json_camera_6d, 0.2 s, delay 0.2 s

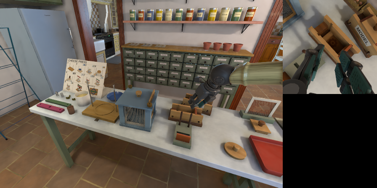R 298 50 700, -10 55 83, 97 -11 19, 36. Base. Camera 581, 0 -86 -51
{"arm": {"position": [0.298, 0.050, 0.700], "rotation": [-0.200, -0.829, 0.522, 0.975, -0.114, 0.192], "gripper": 0.036}, "base": [0.000, 0.000, 0.000]}

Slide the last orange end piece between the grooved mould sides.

{"arm": {"position": [0.273, 0.068, 0.668], "rotation": [-0.446, -0.779, 0.440, 0.865, -0.251, 0.434], "gripper": 0.036}, "base": [0.000, 0.000, 0.000]}
